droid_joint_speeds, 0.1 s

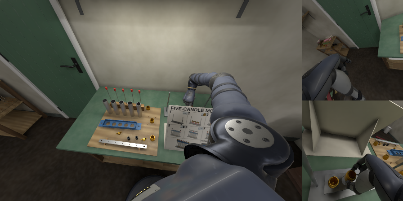R joints 72 61 -120 36 136 -96 -141, 350 -590 74, -25 -9 -96, -35 94 0, 16, tips 16 25 124, 16 68 125, 6 45 63, -10 43 56, -22 41 51. L joints 1 79 45 114 85 -102 16, 391 469 463, 0 0 -100, -100 0 0, 72, tips 15 12 123, 16 -105 124, 6 -43 74, -10 -40 66, -22 -39 60. Torso joints 759. Base. Head -35 47. Camera 116 -46 690, 56 -39 -73, -57 -82 0

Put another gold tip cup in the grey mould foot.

[-0.35, -0.27, 0.10, -0.48, 0.09, -0.03, -0.23, 0.99, 0.000, 0.000, 0.000, 0.000, 0.000, 0.000, 0.000, 0.000, 0.000, 0.000, 0.000, 0.000, 0.000, 0.000, 0.000, 0.00, 0.00, 0.00, 0.00, 0.00, 0.01, 0.00, 0.25, 0.000, 0.000, 0.000, 0.000, 0.000, 0.000, 0.000, 0.000, 0.000, 0.000, 0.000, 0.000, 0.000, 0.000, 0.000, 0.001, 0.000, 0.000, 0.00, 0.00, 0.00]
